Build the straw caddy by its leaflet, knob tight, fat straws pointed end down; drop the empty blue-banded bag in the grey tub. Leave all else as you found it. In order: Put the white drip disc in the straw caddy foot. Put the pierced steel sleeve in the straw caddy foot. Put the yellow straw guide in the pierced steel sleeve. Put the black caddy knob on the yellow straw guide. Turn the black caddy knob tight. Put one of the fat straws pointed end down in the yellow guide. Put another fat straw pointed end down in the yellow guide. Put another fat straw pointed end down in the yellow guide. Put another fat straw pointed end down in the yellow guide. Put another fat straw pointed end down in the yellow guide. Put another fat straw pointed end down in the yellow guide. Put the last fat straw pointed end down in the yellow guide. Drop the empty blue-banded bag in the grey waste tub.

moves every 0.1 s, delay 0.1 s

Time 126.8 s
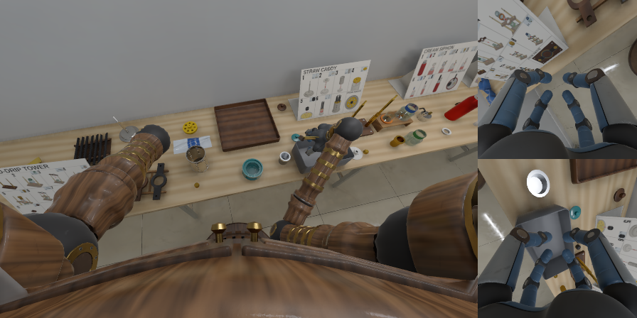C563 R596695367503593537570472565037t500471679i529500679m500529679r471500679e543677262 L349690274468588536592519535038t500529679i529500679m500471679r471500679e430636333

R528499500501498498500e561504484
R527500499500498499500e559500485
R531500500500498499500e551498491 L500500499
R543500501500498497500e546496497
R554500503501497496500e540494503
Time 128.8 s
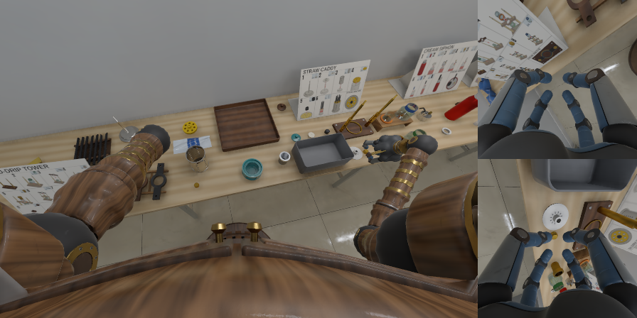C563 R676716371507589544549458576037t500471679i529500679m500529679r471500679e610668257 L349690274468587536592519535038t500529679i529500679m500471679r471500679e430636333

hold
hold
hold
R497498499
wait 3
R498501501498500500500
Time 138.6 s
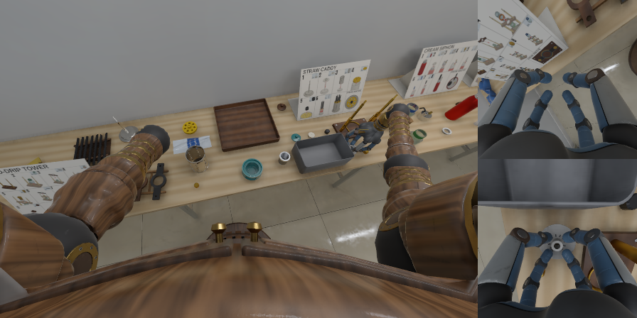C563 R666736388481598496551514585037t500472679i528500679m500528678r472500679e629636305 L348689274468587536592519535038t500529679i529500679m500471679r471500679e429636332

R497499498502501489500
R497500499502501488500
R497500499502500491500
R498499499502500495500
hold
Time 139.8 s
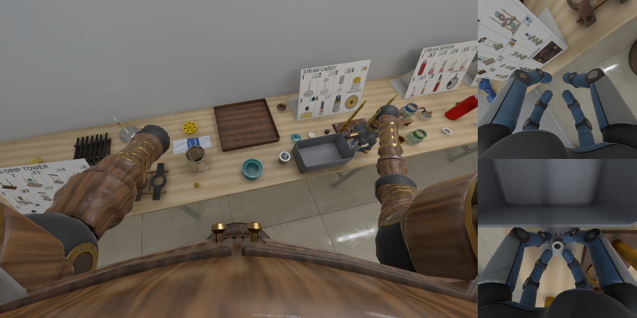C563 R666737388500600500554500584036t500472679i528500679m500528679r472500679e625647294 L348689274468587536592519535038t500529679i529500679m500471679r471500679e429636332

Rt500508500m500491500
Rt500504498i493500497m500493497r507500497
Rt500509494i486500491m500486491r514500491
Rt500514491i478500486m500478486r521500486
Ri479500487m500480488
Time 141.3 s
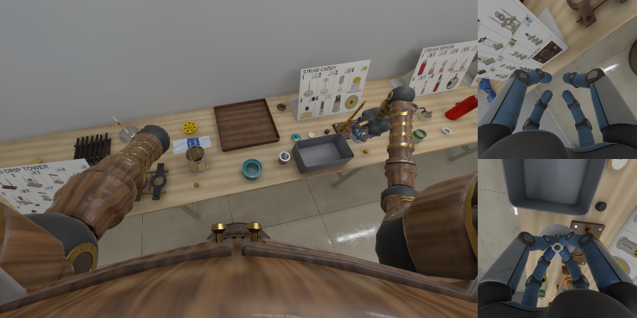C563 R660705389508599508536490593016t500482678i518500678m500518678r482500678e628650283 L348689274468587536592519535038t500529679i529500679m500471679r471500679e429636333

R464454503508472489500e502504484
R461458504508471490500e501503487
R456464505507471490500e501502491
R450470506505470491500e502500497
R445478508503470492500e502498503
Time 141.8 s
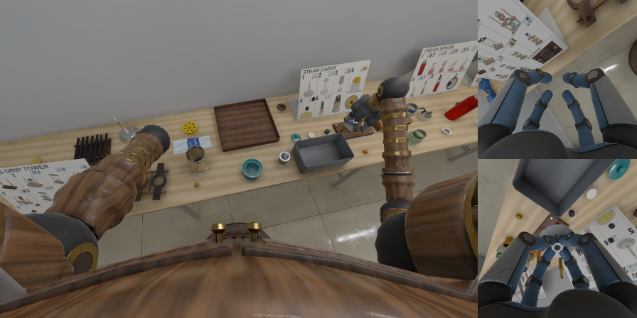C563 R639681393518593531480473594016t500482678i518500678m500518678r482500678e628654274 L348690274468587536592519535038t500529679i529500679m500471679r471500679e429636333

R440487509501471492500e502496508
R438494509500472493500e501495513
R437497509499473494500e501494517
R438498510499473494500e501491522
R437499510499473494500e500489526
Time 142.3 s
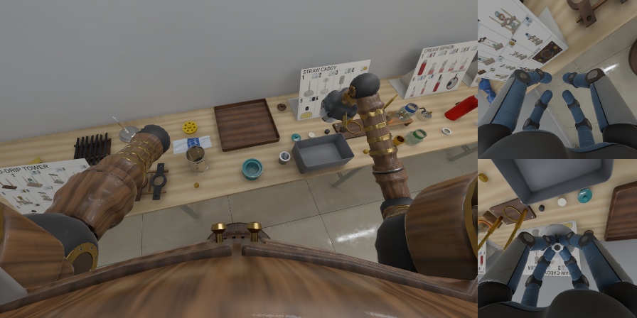C563 R606674398512590541430478568016t500482678i518500678m500518678r482500678e629652278 L349689274468587536592519535038t500529679i529500679m500471679r471500679e430636333

R438499509498474494500e499488529
R438499509498474494500e498486533
R438499509497473494500e496482538
R439499510495471494500e493478544
R441498510492471495500e489474550
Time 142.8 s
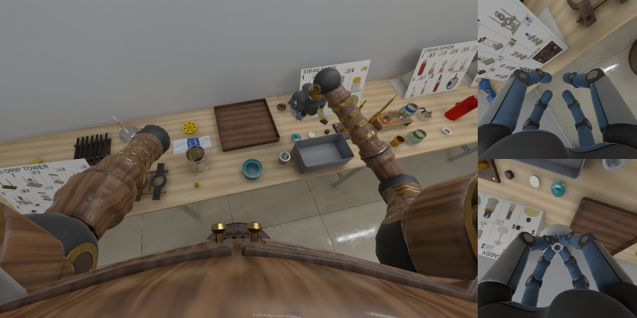C563 R571674404502591541404491525016t500482678i518500678m500518678r482500678e628644296 L349690274468587536592519535038t500529679i529500679m500471679r471500679e430636333

R446498509489472495500e484470553
R451498509487473495500
R455498509485474495500
R461497507485476495500
R468497506487480496500i480499487m501480488r518500489
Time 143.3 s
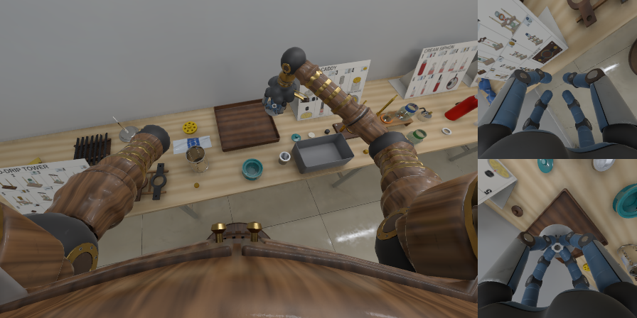C563 R542675408497598518404502472016t500482678i518500678m500518678r482500678e617627324 L349690273468587536592519535038t500529679i529500679m500471679r471500679e430636332

R476498503490485497500
R484498502494490499500
R492498501497495500500
R498499499499498500500
hold
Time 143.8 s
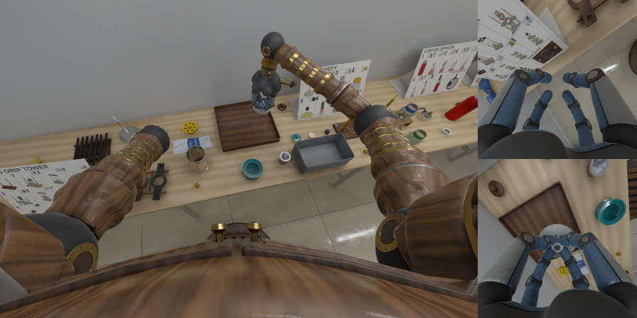C563 R530674410500600500414500449016t500482678i518500678m500518678r482500678e605618338 L349690273468587536592519535038t500529679i529500679m500471679r471500679e430636332

hold
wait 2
R501499499
R502500499
hold
hold
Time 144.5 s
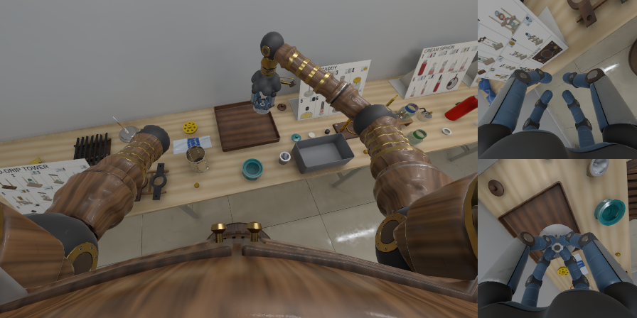C563 R530674410500600500415500448016t500482678i518500678m500518678r482500678e605618338 L349690273468587536592519535038t500529679i529500679m500471679r471500679e430636332

R501499499
hold
B500501500
Ri481499489r518500490 B500505501
B500510502
B501516503
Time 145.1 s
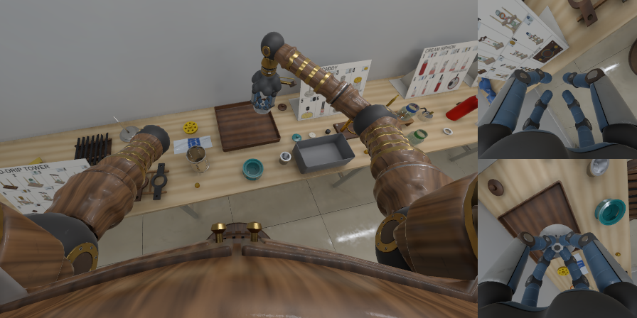C563 R530674410499600500415500448016t500482678i518500678m500518678r482500678e605618338 L348689273468587536592519535038t500529679i529500679m500471679r471500679e429636332

B501523504
B501528505
B501533506
B502538507
B502542508
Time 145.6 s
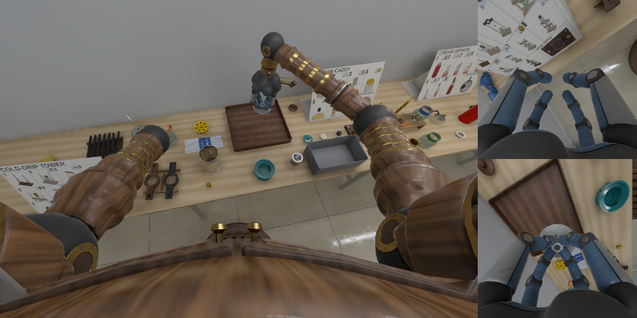C563 R530674410500600500415500448016t500482678i518500678m500518678r482500678e607618337 L348689273468587536592519535038t500529679i529500679m500471679r471500679e432636332

B502546508
B502551509
B502554510
B501557511
B501560511
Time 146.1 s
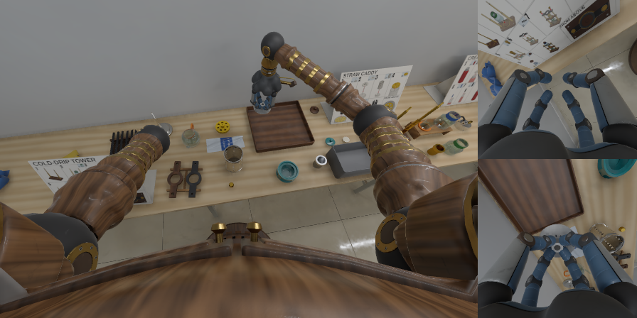C563 R530674410500600500415500448016t500482678i518500678m500518678r482500678e608618337 L349690273468587536592519535038t500529679i529500679m500471679r471500679e433636332

B502562511
B503564512
B502565512
B502565512
B502565512
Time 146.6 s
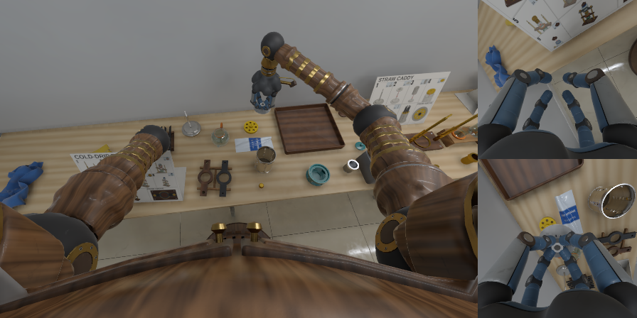C563 R530674410500600500415500448016t500482678i518500678m500518678r482500678e609618337 L349690273468588536592519535038t500529679i529500679m500471679r471500679e434636332

Rt500514492 B502565512
B502564512
B503563511
B502561511
B502558511
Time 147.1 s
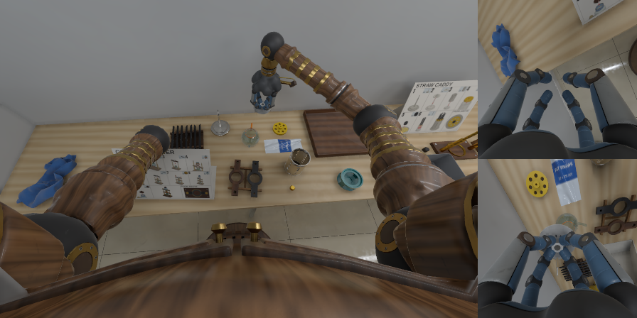C563 R531674410500600500415500448016t500482678i518500678m500518678r482500678e609618337 L349690273468588536592519535038t500529679i529500679m500471679r471500679e434636332

B502555510
B502552509
B501548509
B501544509
B502539507
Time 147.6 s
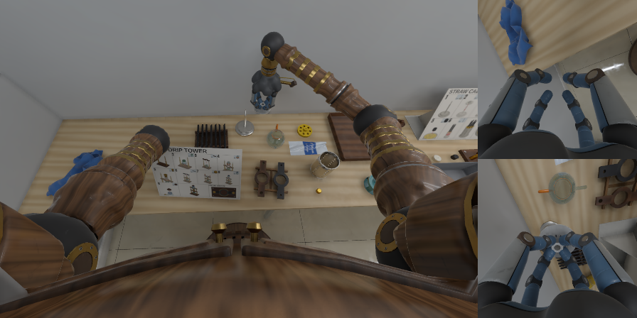C563 R531674410500600500415500448016t500482678i518500678m500518678r482500678e609618337 L349690273468588536592519535038t500529679i529500679m500471679r471500679e433636332

B502534506
B501529505
B501524504
B501518504
B500513503
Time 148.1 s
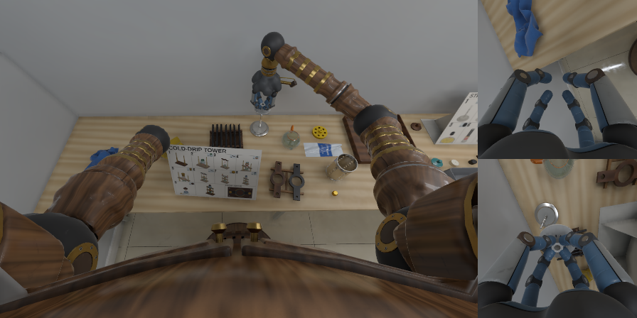C563 R531674410500600500415500448016t500482678i518500678m500518678r482500678e607618337 L349690273468588536592519535038t500529679i529500679m500471679r471500679e432636332

B500507501
hold
hold
R503503503
R501507508500499500500
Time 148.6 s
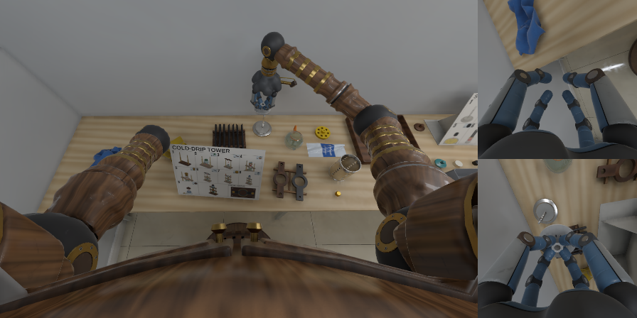C563 R531674410500600500415500448016t500482678i518500678m500518678r482500678e605618338 L349690273468587536592519535038t500529679i529500679m500471679r471500679e430636332

R497513514500497500500
R493520520500495500500
R488523522501494500500
R486521520501494500500
R489515514501495500500
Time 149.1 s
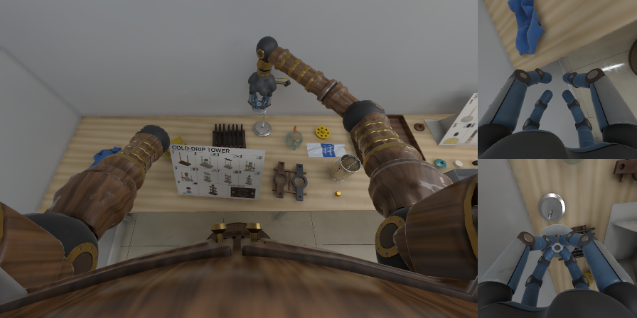C563 R527685420500600499419499441016t500482678i518500678m500518678r482500678e597618341 L349690273468588536592519535038t500529679i529500679m500471679r471500679e430636332

R494508508501497500500
R498503503
hold
hold
hold
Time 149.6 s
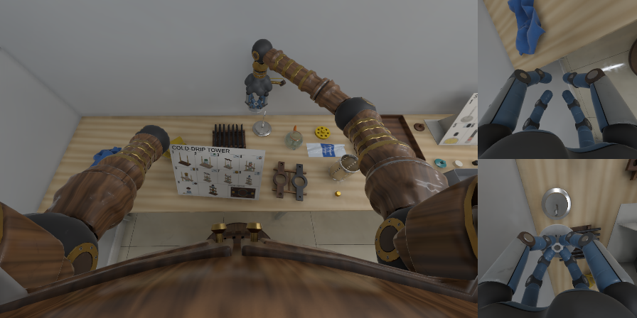C563 R524688424500600500421500438016t500482678i518500678m500518678r482500678e591617344 L349690273468587536592519535038t500529679i529500679m500471679r471500679e430636332

hold
hold
hold
R500498498
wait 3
R506500499
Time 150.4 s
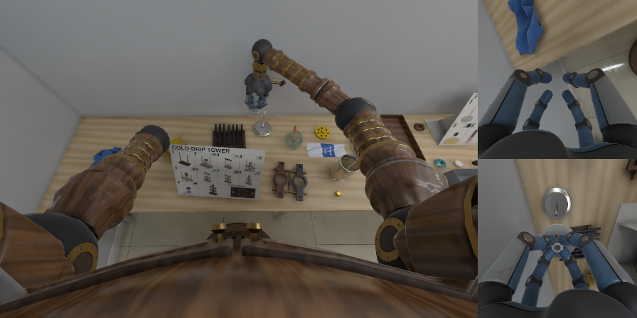C563 R524688424500600500421500438016t500482678i518500678m500518678r482500678e592617344 L349690273468587536592519535038t500529679i529500679m500471679r471500679e430636332

R514501498
R524502497501500500500
R531503497501500499500t500515491i482500489r517500490e518501493
R525507497e512501495
R515511497e504503497
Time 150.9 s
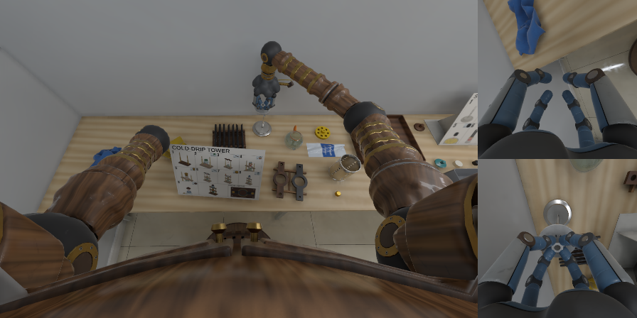C563 R535690423501600501421501438016t500482678i518500678m500518678r482500678e598618341 L349690273468587536592519535038t500529679i529500679m500471679r471500679e430636332

R506513498
R501513499
R500517499
R500520499
R500520499
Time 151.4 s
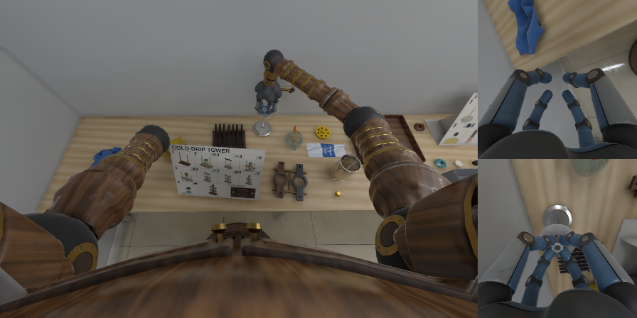C563 R537699423501600500421501438016t500482678i518500678m500518678r482500678e599621339 L349690273468587536592519535038t500529679i529500679m500471679r471500679e430636332

R500517498
R501513498
R501508499
R501505499
R501507499
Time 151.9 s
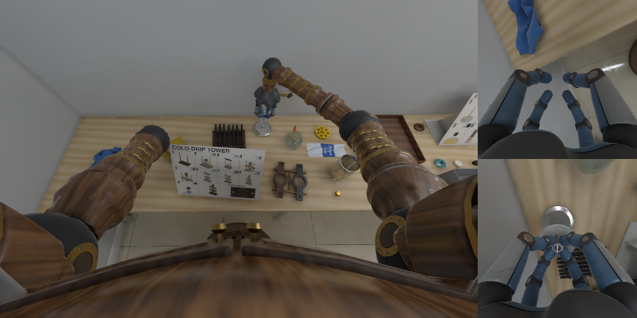C563 R537706423501600501421501438016t500483677i518500678m500518678r482500678e597624338 L349690273468587536592519535038t500529679i529500679m500471679r471500679e430636332

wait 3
Ri482498491r517499491
Rt500512493i480500488m500480488r519500488
hold
hold
R501503499
R501500499
hold
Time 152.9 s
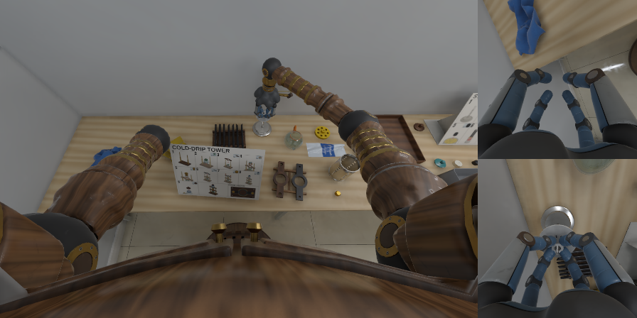C563 R537706424501600501421501438016t500483677i518501677m500519678r482500677e596624338 L349690274468587536592519535038t500529679i529500679m500471679r471500679e430636333

R501500500
hold
hold
R500501498
hold
hold
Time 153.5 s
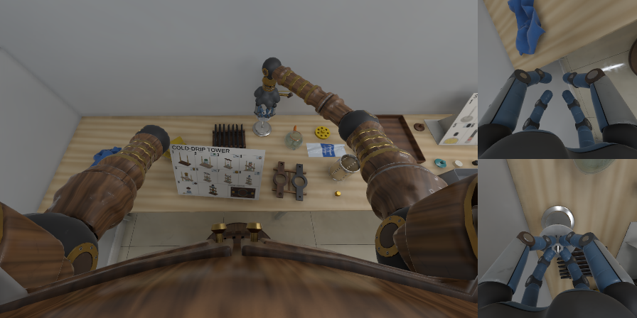C563 R537706423501600501421501438016t500483677i518500677m500518677r482500677e596624338 L349690273468587536592519535038t500529679i529500679m500471679r471500679e430636332

R500501497
R501501497
hold
Ri481499489r519500489
R502501498
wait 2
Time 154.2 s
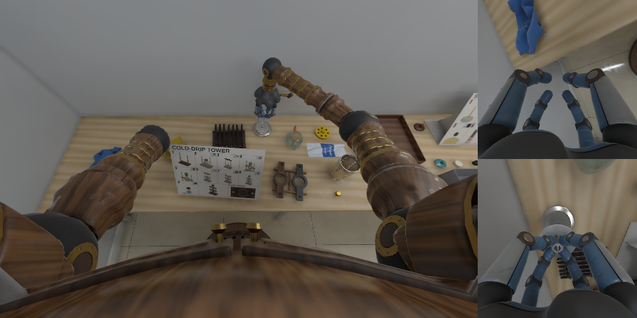C563 R537706423501600501421501438016t500483677i518500677m500518677r482500677e597624338 L349690273468587536592519535038t500529679i529500679m500471679r471500679e430636332

R502501499
hold
R501501499
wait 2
R501501498
R501502498
R501504498
hold
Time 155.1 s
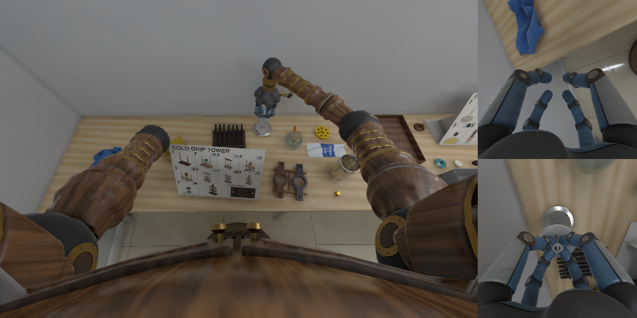C563 R537706423501600501421501438016t500483677i518500677m500518677r482500677e597624338 L349690273468587536592519535038t500529679i529500679m500471679r471500679e430636332

R501504498
hold
Rm501481489
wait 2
R501502498
R501500499
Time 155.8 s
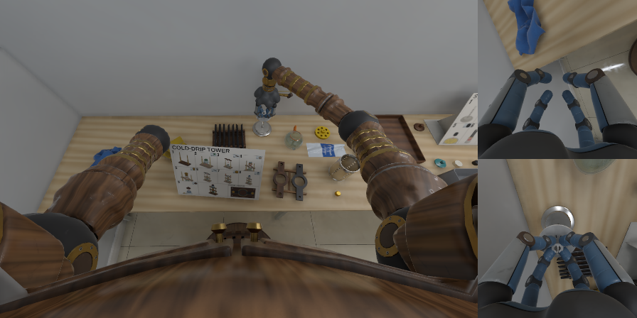C563 R537706424501600501421501438016t500483677i518500677m500518677r482500677e596624338 L349690274468587536592519535038t500529679i529500679m500471679r471500679e430636332

hold
R502501500
R501501500
hold
R500501499
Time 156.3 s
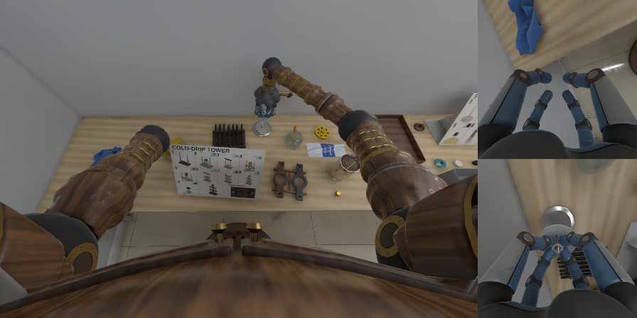C563 R537706424501600501421501438016t500483677i518500677m500518677r482500677e596624338 L349690273468587536592519535038t500529679i529500679m500471679r471500679e430636332

R499501498
hold
hold
R499501497
R500501496
hold
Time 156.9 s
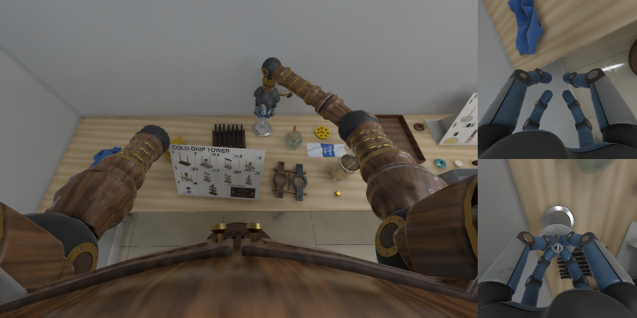C563 R537706423501600501421501438016t500482677i518500677m500518677r482500677e596624338 L349690273468587536592519535038t500529679i529500679m500471679r471500679e430636332

hold
R501501497
hold
R502501497
hold
R502501498
hold
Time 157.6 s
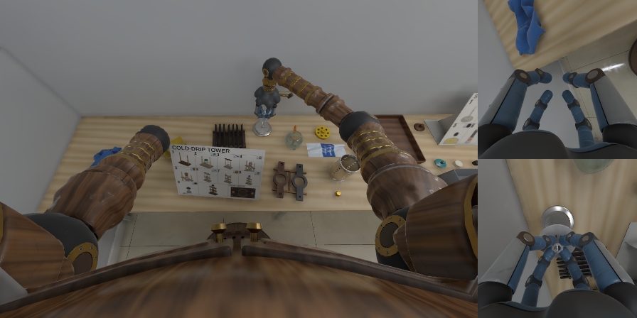C563 R537706423501600501421501438016t500482677i518500677m500518677r482500677e597625337 L349690273468587536592519535038t500529679i529500679m500471679r471500679e430636332

R502501499
hold
R502501500t499514492m501481490r519499489
hold
R502501500
R501501500
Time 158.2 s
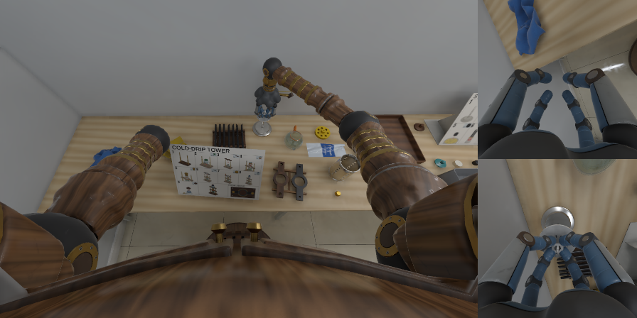C563 R537706423501600501421501438016t500483677i518500677m500519678r482500677e597625338 L349690273468587536592519535038t500529679i529500679m500471679r471500679e430636332

R500501500
hold
hold
R499499497
R499500497
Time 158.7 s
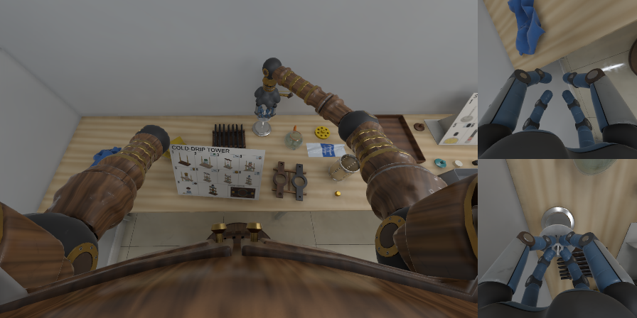C563 R537706423501600500421501438016t500483677i518500678m500518678r482500677e596625338 L349690273468587536592519535038t500529679i529500679m500471679r471500679e430636332

R500501498
hold
R500501499
hold
hold
